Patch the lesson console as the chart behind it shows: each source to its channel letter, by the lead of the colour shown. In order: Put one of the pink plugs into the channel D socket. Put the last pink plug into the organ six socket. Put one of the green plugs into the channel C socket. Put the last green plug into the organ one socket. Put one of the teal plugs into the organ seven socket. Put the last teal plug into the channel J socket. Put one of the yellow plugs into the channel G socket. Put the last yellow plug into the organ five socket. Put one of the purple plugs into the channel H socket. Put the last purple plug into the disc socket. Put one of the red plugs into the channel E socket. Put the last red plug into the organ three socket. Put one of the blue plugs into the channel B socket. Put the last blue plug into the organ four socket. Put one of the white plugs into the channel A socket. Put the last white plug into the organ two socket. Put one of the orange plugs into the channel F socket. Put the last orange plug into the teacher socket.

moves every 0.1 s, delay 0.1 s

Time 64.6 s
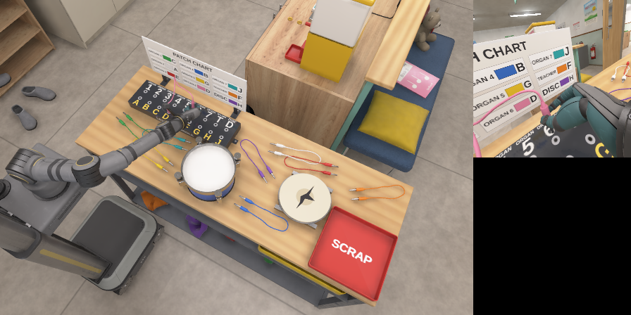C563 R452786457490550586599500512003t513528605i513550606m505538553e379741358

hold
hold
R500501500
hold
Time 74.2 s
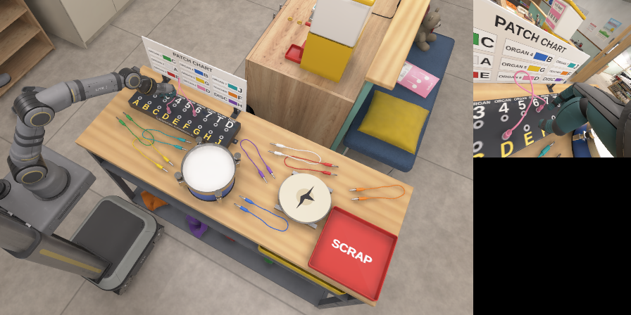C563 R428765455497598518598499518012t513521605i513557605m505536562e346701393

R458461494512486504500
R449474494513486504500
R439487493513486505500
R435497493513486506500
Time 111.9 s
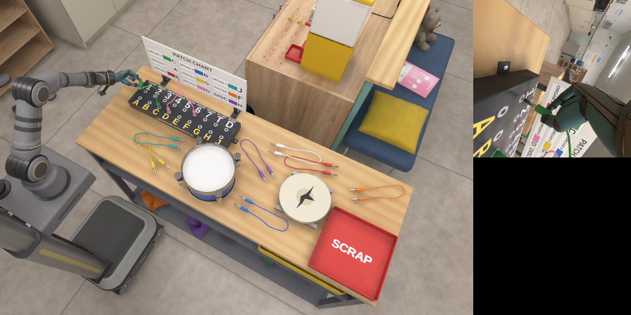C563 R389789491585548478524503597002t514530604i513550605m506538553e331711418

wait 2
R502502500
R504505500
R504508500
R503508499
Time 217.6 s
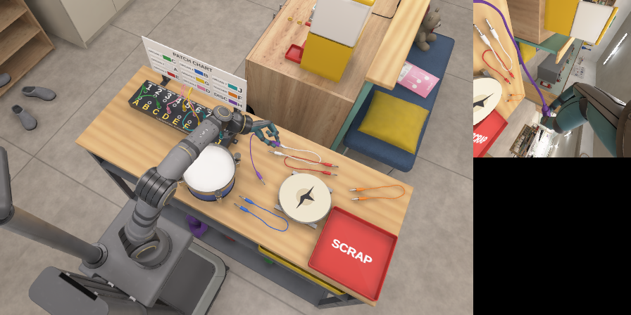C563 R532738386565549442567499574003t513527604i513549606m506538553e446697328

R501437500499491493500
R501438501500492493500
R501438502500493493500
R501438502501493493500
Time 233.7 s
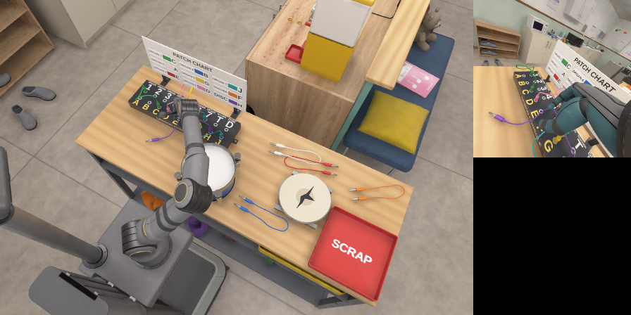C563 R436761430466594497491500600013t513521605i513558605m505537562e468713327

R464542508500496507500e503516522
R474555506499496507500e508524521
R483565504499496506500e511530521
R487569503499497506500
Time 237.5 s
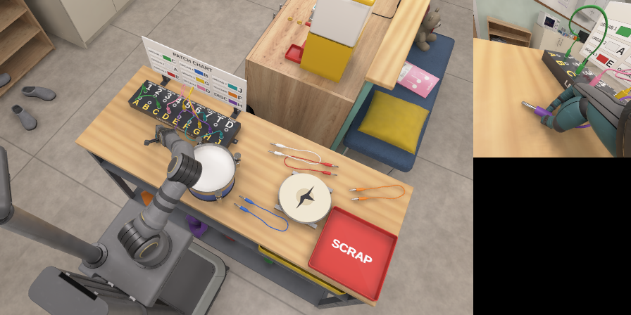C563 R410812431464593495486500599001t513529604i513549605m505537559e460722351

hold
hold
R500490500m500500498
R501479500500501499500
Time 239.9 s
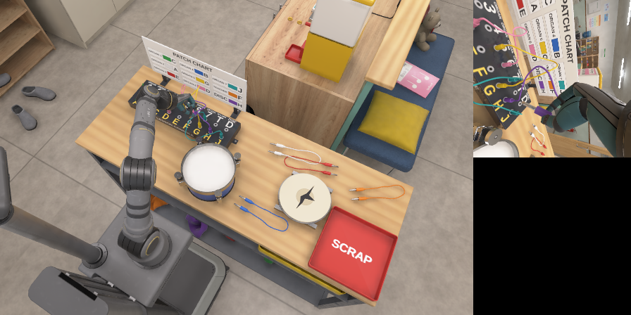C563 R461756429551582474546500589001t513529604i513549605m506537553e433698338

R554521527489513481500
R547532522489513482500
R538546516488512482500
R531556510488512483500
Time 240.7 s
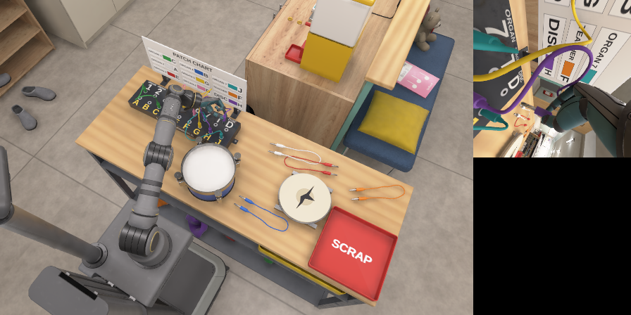C563 R486780439563550441568500573002t512529604i514549605m506538553e435733369

R504522500
hold
R501504500500500500500
hold
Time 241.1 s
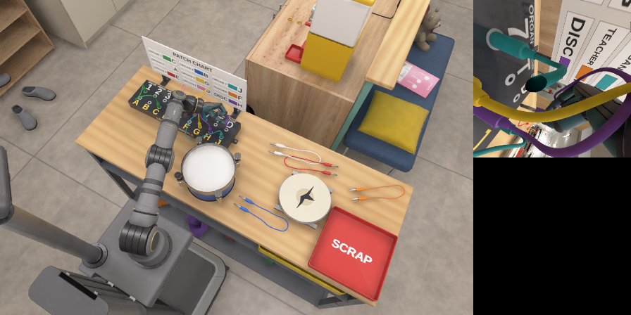C563 R487787439564547439569500572001t511529604i514549605m506538553e434743372

hold
hold
hold
hold
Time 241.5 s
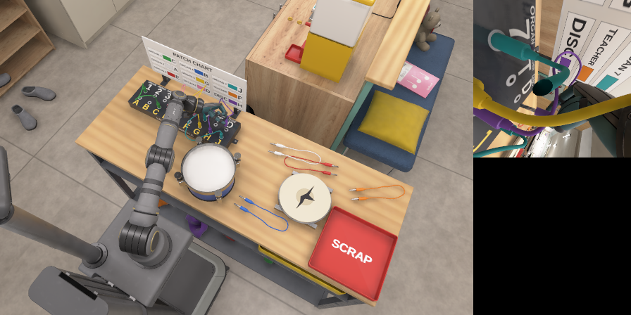C563 R487788439564547439569500572001t511529604i514549605m506538553e434744372

hold
R502502501501500498500
R503506502502500496500
R504509502503500496500
R503509502
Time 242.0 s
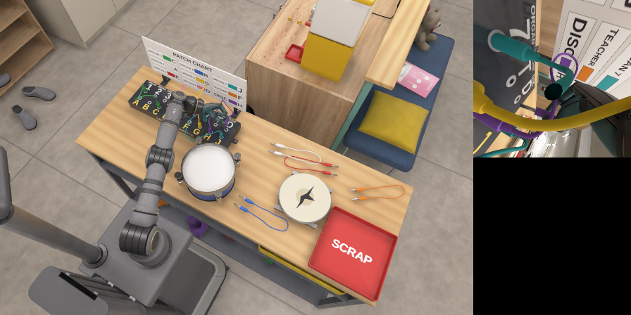C563 R487788439564546439569498572001t511529604i514549605m506538553e434745372

R502508501
R501507500
hold
hold
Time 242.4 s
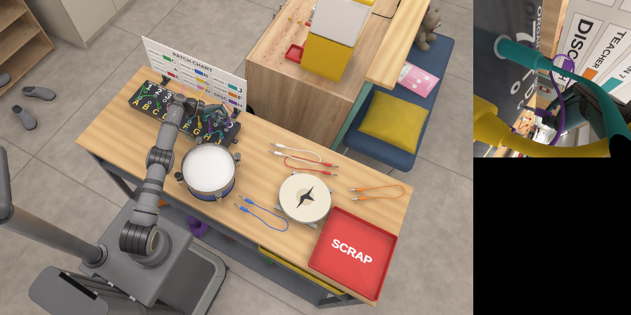C563 R488791440565546440569495572001t511529604i514549605m506538553e434748373

hold
hold
hold
hold
R501499499
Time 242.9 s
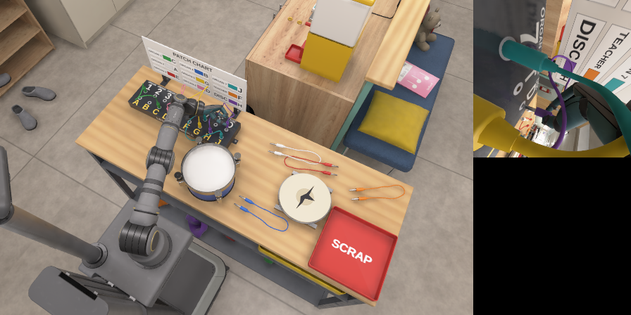C563 R488792440565546440569495572001t511529604i514549605m506538553e434748373

hold
hold
hold
R498502497497500500500
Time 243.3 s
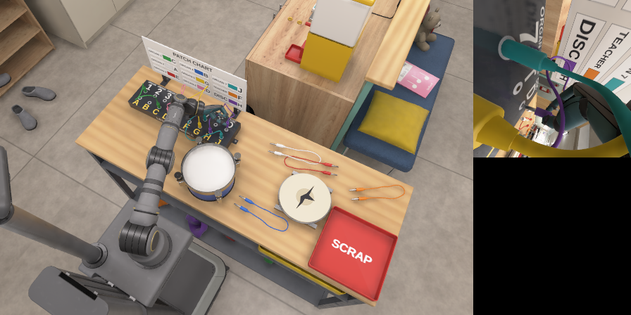C563 R488792440565546440569495572001t511529604i514549605m506538553e434748373

R496504496495500500500
R496508496
R497510498
R499509499
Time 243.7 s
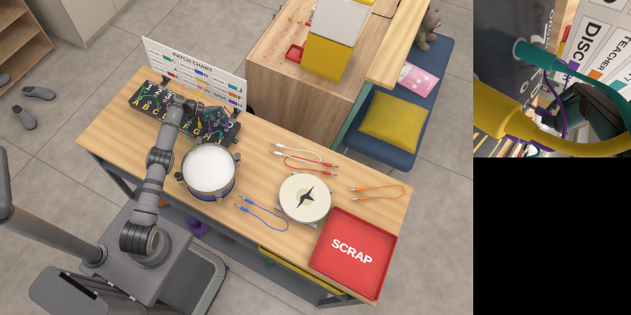C563 R487793439565544438569498572002t512529604i514549605m506538553e433749373

R500508499
R500507499
Ri505474487
Rt503519492i504481491m500500502
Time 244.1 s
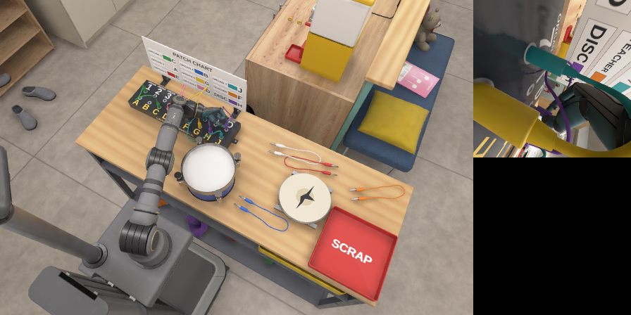C563 R487795439565543438569498572002t512529604i513549605m506538553e433751373

Rt501505498i501494497m500499505
Rt501496500i500504500m500497507
Rt501494500i500505500m500499507
Rt501494500i500505500
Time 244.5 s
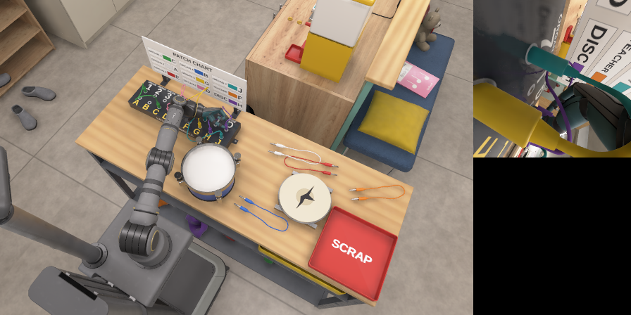C563 R486795439565544438569498572004t512527604i513552605m506536558e433751373

Rt500496501m499501503
Rt500499500i500501500
R501499500501500501500
R502494499505500506500t500501500
R502489498511500511500
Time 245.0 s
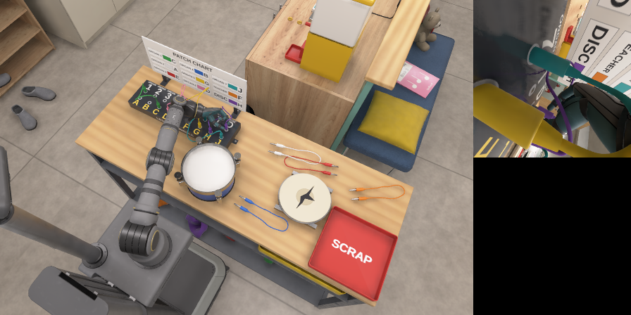C563 R487796439565544438569499572010t513523604i513555605m505537562e433751373

R502484497515500516500e522450485
R502483496517500518500
R502486497517500518500
R502490497516500517500
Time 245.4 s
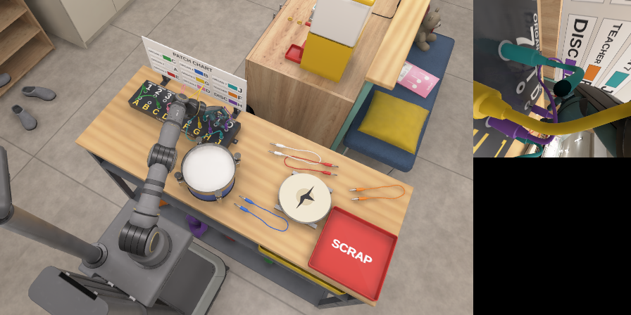C563 R487792439558561445570499572010t513524604i513555605m505537562e438738370

R502495498515500516500
R503496498515500516500
R503497497515500516500
R503497497515500516500
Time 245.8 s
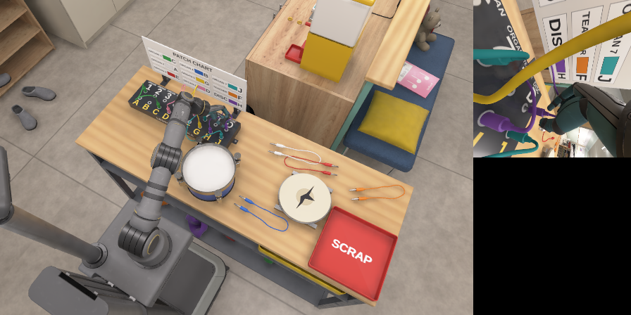C563 R487791439545579458570499572010t513524604i513555605m505537562e444727364

R503497497515500516500
R503498497515500516500
R503498497515500516500
R503498497515500516500t500502500i500498500
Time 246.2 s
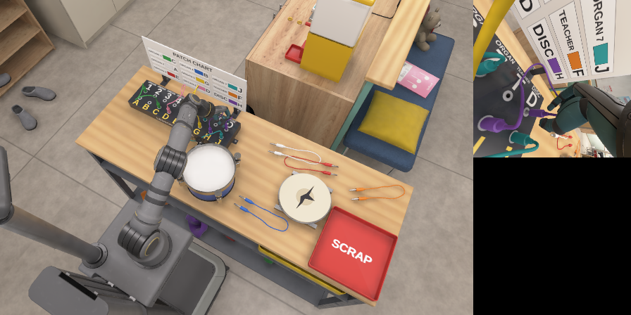C563 R487790438530591472570499572010t513524604i513555605m505537562e449720357

R503498498515500516500t500505500i500496500
R503499498514500516500i500496500
R502499498511500512500t500504500i500496500
Rt500504500i500496500
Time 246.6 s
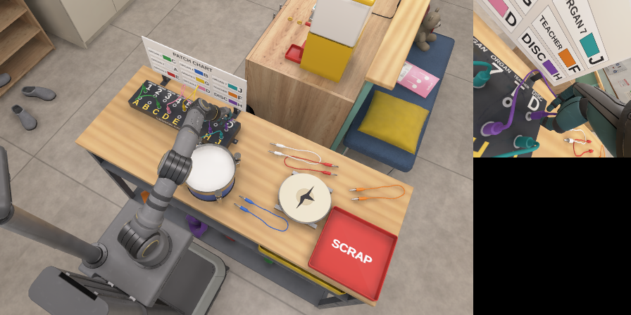C563 R487790438513598488570500572005t513527604i513552605m505537562e454716350

Rt500506498i500494498
R501501500t500501500i500498500
R501505500t500505498i501494498
R500510500t501514495i502486495m500500498e504505502
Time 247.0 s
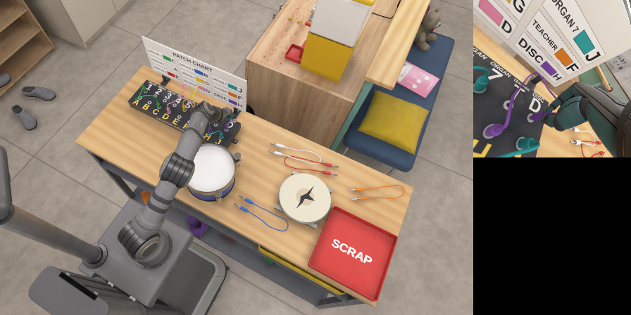C563 R487790438507600493570500572000t513531604i513548605m505537562e455715348

R500516499t503523489i505477488m501500497
R500521499t503523489
R500524499t503522490i504479489m500500497
R500525499
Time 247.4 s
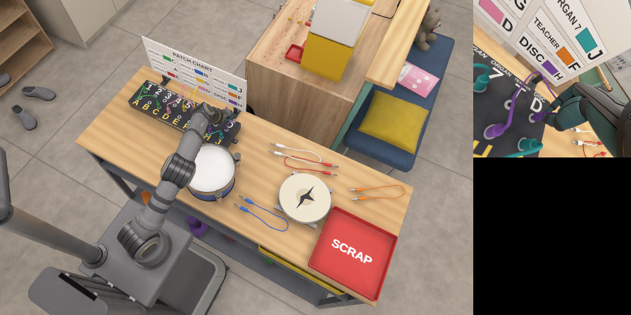C563 R487792438507600494570499572000t512533603i514546604m505537559e456716349

R500519499i504480490m500500497
R500518498t503520491
Ri503482491m500500498
Rt503519492m500500498
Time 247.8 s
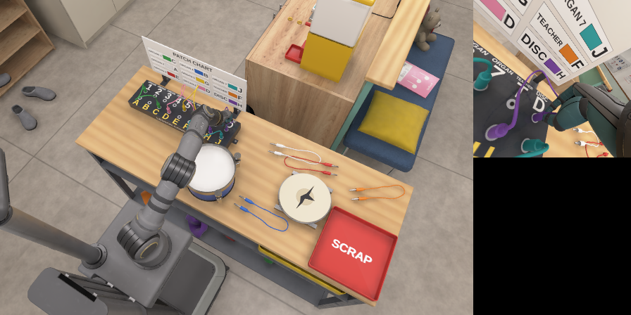C563 R488794438508600495570498572000t512533603i514546604m505537556e456717350

Rm500500498
Rt503522490i503480490m500500498
R499513499t503523489i503478489m500500498
R499504499m500501498
R500499498t503520491i503481491m500500499
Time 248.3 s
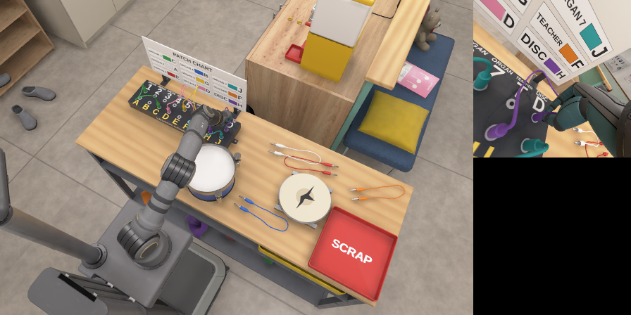C563 R488794438508600495570498572000t512533603i514546604m505537554e456717350

R500498499t502508497i501492497m500500503
R500496499t501494500i499505500m500499504
R500494499t500489501i498510501m500499508
R500488499t500488501i498511501
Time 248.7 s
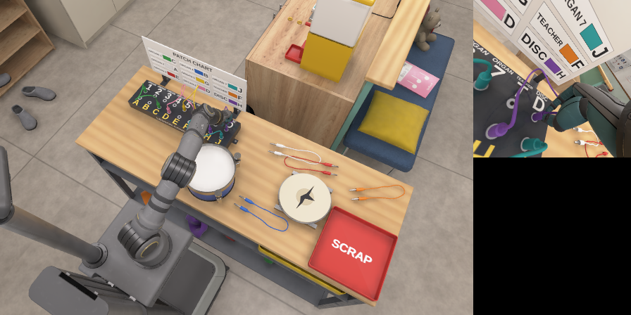C563 R487794438507600493570500572000t513531603i514549604m505537556e456716349

R501480499t500492501i499508501
R501473500i500503500m500500502
R501468500i500499500
R501472500i500499500
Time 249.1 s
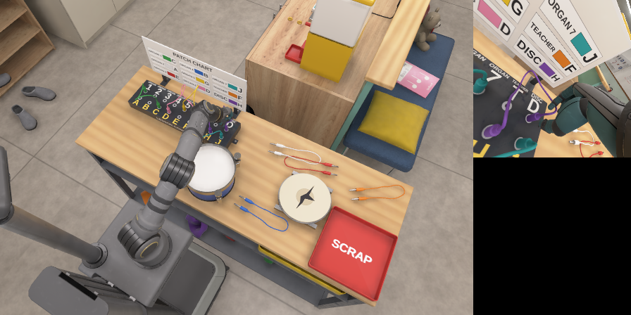C563 R487787438507600493570500572013t513521604i513558605m505536562e456714348

R501481500
Rt500501500
hold
hold
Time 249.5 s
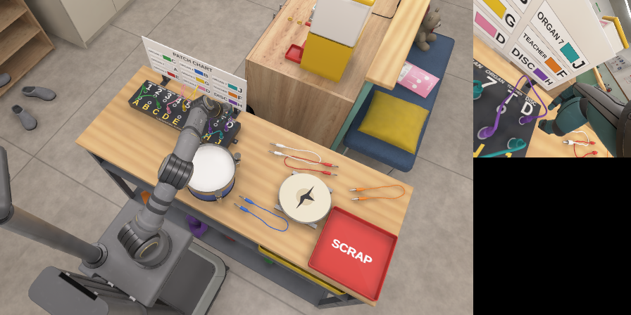C563 R488781438507600493570500572013t513521604i513557605m506536562e455712346

hold
R493497492
R485495484
R476491474e488476478
R473490468e485473474
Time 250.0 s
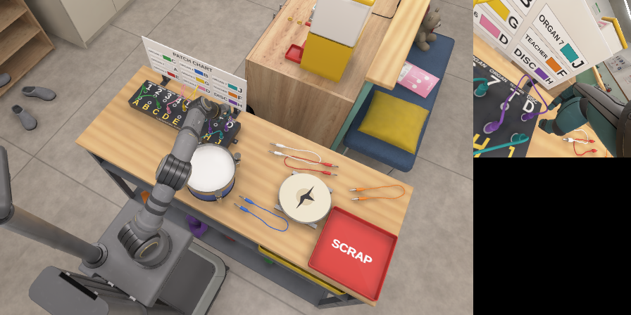C563 R485781435507600493570500572012t513522604i513557605m506536562e454710345

R480490467499499500500
R492491469499499499500
R512493473498498499500
R532495476497497498500
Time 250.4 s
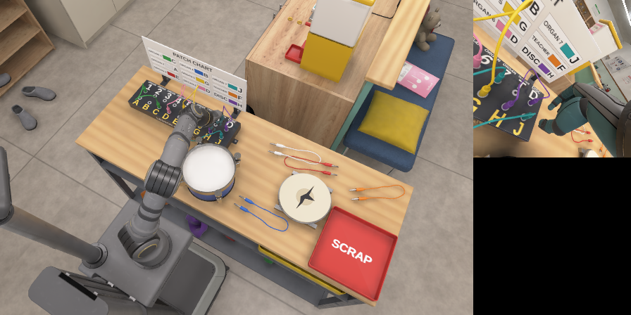C563 R479777425508599493569499572012t513522604i513557605m506536562e449702336

R549497477496496497500
R558499479495494495500
R563500485495492494500
R565500494494490492500
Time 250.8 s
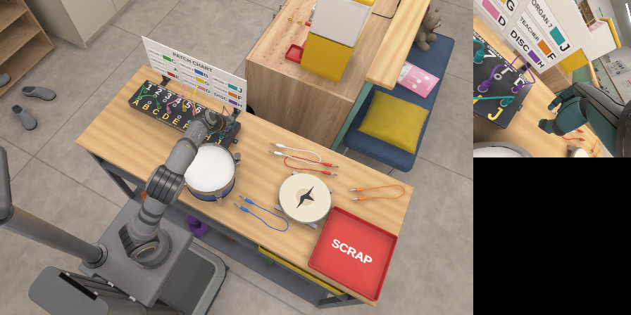C563 R494776418512599489565500576012t513522604i513557605m506536562e451701331

R566501506493489490500e533528509
R566501516492487489500
R565502522492486488500
R565503524493486487500
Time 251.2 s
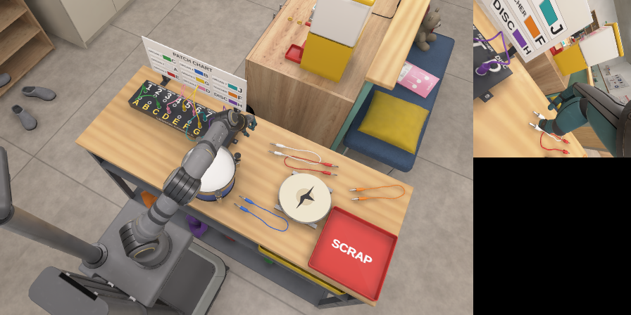C563 R515776420524596484555500584012t513522604i513557605m506536562e461708333

R560510522493486486500
R554518518493485485500
R544529513494485484500
R536536509495484484500
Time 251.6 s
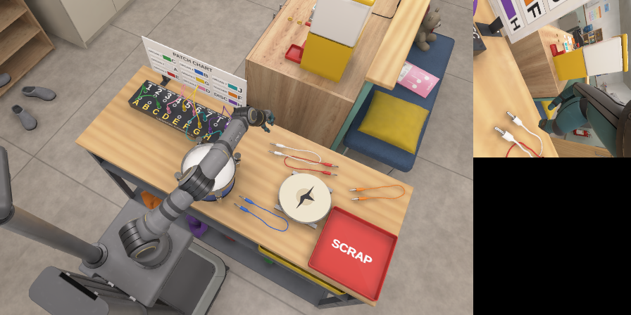C563 R535780426540590481541501591012t513522604i513557605m506536562e469724342

R527538506496486485500
R520534503497488488500
R511523502498492492500
R505512501
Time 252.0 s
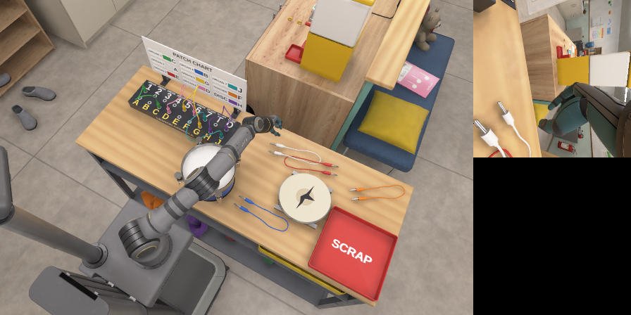C563 R545791428556581484527500596012t513522604i513557605m506536562e472733345

hold
hold
hold
B500499500
B500493500
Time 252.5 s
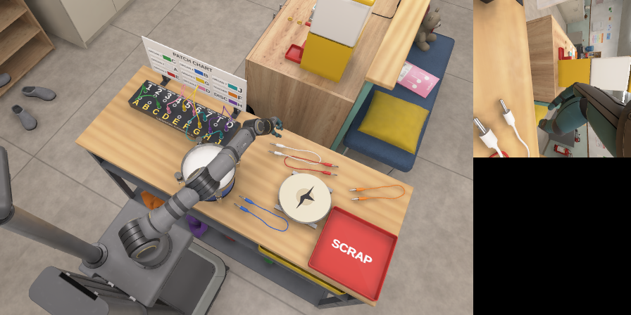C563 R545793428558580485524500597012t513522604i513557605m506536562e472735346

B500481500
B500468500
B500456500
B500446500
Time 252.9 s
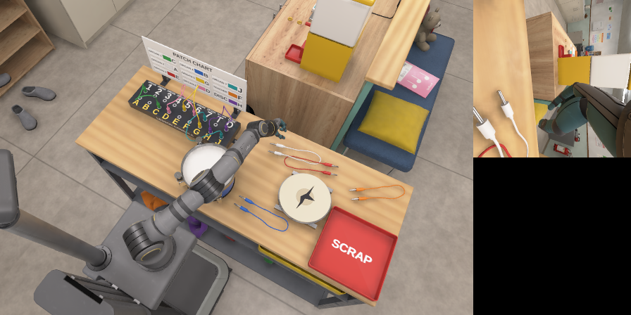C563 R551793425558580485524500597012t513522604i513557605m506536562e478735342

B500439500
B500435500
B500435500
B500438500
